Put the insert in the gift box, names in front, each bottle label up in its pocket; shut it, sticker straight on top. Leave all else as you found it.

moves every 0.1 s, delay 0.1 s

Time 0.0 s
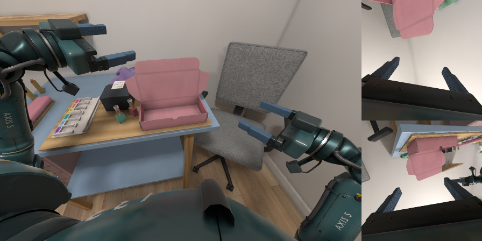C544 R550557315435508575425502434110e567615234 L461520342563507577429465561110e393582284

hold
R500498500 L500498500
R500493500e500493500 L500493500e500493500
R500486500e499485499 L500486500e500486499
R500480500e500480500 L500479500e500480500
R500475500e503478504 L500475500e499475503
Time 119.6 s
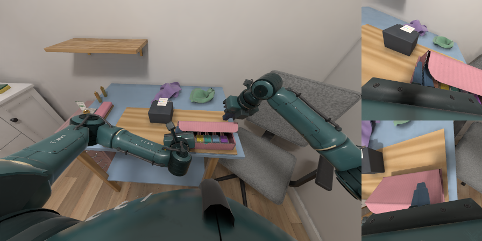C544 R549594349476590536597524504000e605571274 L498606344499537593599491505001e428573313

hold
R500500500500500500500
hold
R498499496501500500500
R496499493e505499496
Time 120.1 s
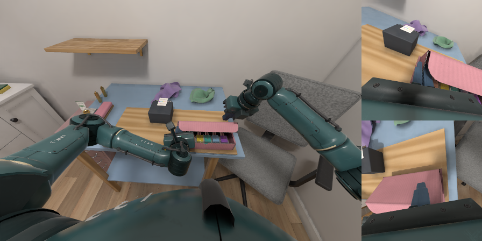C544 R548594349476590536597525504000e604572274 L498606344499537593599491505001e428573313

R497501493
R499501496500499500500 L500500500501500499512
R500503497
R500503497 L500499498
L500495488e503499501
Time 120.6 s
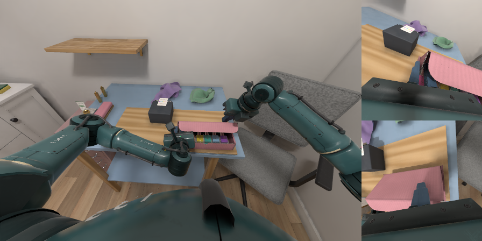C544 R548595346475590537597525505000e606572273 L498606344499536593599490505014e428573313

L501491477e506501501
L501490473
L501491474e504520490
L502492475500501500500e497545471
R500501499 L501491478498501500500e495548464
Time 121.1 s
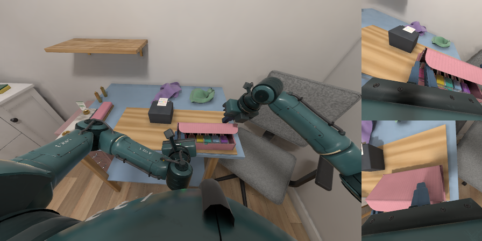C544 R548595346475590537597525505000e606572272 L499601332500536593599490504013e430577312

R499502498 L500491480494502500500e498536469
R500503497 L507492483491504499500e505524479
R500505496499500500500 L513494486488506498500e510515488
R500504496 L518496489486507498500
R500505496 L521498491486508498487
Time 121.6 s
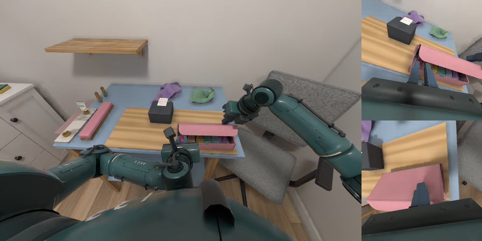C544 R547597345475590536597525505000e607573272 L503597322507551586599488498013e431595298

R500504497 L522500494486507499500
R500503498 L522501497485507499500
R500503498499500501500 L523502500485507498500
L524504503485508498500
R500502499 L525505506486508498500
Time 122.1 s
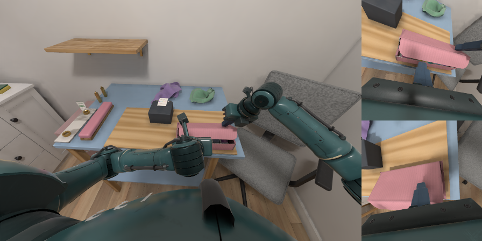C544 R547598343474590536597526505000e607574270 L515597320520572567598483489000e440596298

L524505507486507498500e513497504
L520505506488506498500
L515503505492504498500
R500500500 L508502503496502499500
L503500501498501500500
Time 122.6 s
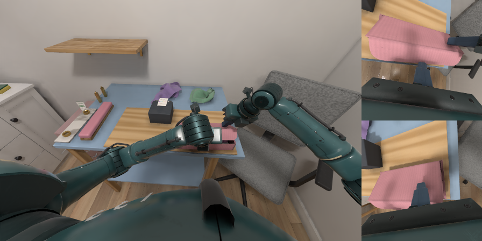C544 R547598343474590535597526504000e607574270 L526600323529583548596477482000e447596299

hold
L500500500
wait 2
L499501504
L499503507500499501500
L499506508
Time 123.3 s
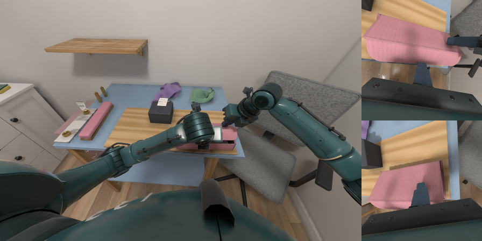C544 R547598343474590535597526504000e607574270 L526600324529584547596477482000e447595299

L500509508501500500500
R500501500 L500510509
L499509509
L500508508
R500502499 L500507507
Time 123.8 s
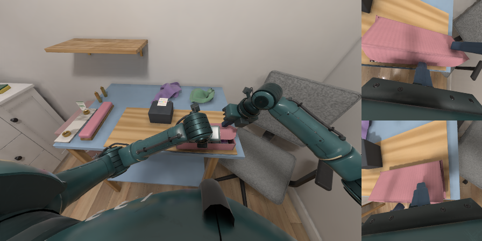C544 R547599343474590535597526505000e607574270 L526604328528583548596478482000e445596299

R500503498 L500509504
R500505497 L499511501
R500507497499500500500 L499512500
R500507497 L499510500
R500508497 L500509499
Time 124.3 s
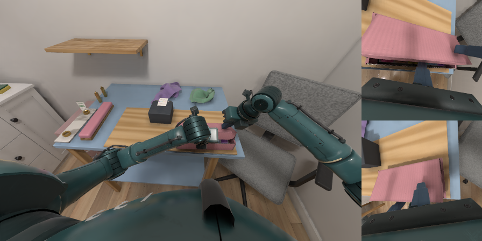C544 R547601342474590535597526504000e607575269 L526608330528583548596478482000e444597298

R500508497499500500500 L500508499
R500509497 L500505498
R500509497 L500501496
R500510497 L499497490
R500509498499500500500 L497494483
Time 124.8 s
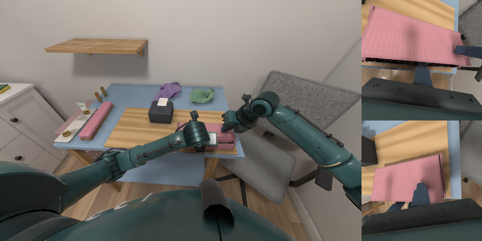C544 R547605340474590534597526504000e608576267 L526612328528583548596478483000e443598296

R500510498 L492487478e498500500
R500509499499500500500 L486480476
R500508500 L478475479
R500507500499500500500 L474474483
R500506500 L471476489
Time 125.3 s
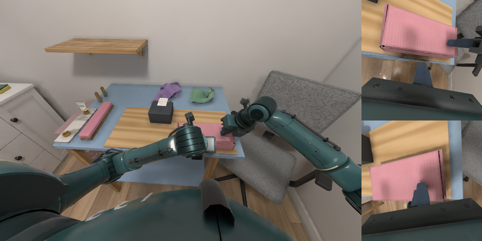C544 R547609340474591533596526504000e608578266 L519603318528583548596478482000e441599295

R500504500 L473482494e485494505
R500504500 L483490498e488494505
R500505500 L494497500e496497503
hold
hold
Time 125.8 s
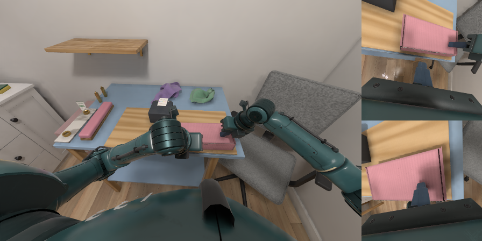C544 R547611339474591532596526504000e608579266 L509595314528583548596478482000e436597297

hold
R500502501
R500505501
R499507501
R500500500
R500500500
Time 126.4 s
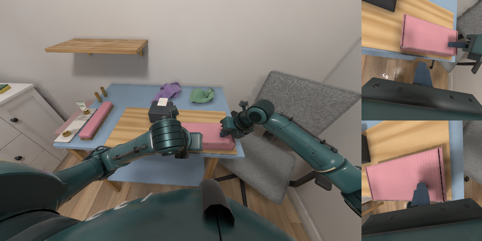C544 R547611340474591533596526504000e607579266 L509595314528583548596478482000e436596297

hold
hold
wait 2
R500501501
Le494490509
R499501501 Le487478520
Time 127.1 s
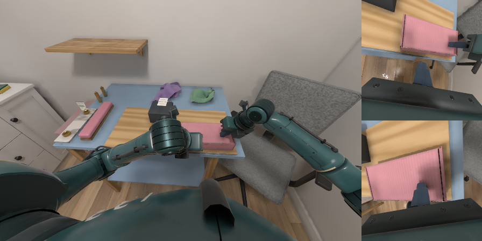C544 R547611340474591532596526504000e607579266 L509595314528583548596478482000e436596297

L500500501e485470525
Le486468524
Le487466522
Le489465520
Le491463519
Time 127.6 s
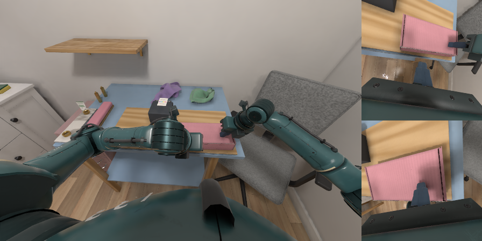C544 R547611340474591532597526503000e607579266 L509595314527583548596478482000e429581309

Le492461518
Le495462515
Le496461513
L501499500e498460512
Le500459510
